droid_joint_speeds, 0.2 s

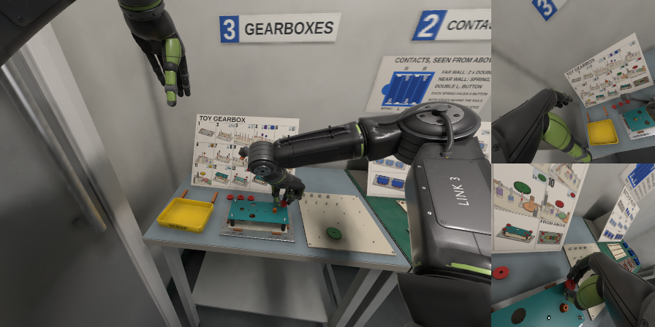R joints 128 47 -130 112 84 -99 135, 443 -329 60, -2 -1 -100, 18 -98 1, 16, tips 16 32 124, 24 63 125, 5 63 124, -10 40 62, -21 40 56. L joints 128 -8 -71 38 86 -95 30, 515 -79 388, -1 0 -100, -94 33 1, 96, tips 15 12 123, 21 -106 124, 4 -106 125, -13 -107 122, -28 -104 102. Torso joints 259. Base. Camera 104 -40 446, 79 -37 -50, -42 -91 0

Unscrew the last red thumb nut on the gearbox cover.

[0.00, 0.88, 0.28, 0.69, -1.00, 0.59, -1.84, 0.99, 0.000, 0.000, 0.000, 0.000, 0.000, 0.000, 0.000, 0.000, 0.000, 0.000, 0.000, -0.007, -0.002, -0.004, -0.005, 0.01, -0.02, 0.00, -0.05, 0.00, 0.00, -0.03, 0.00, 0.000, 0.000, 0.000, 0.000, 0.000, 0.000, 0.000, 0.000, 0.000, 0.000, 0.000, 0.000, 0.000, 0.000, 0.000, -0.005, 0.000, 0.000, 0.00]
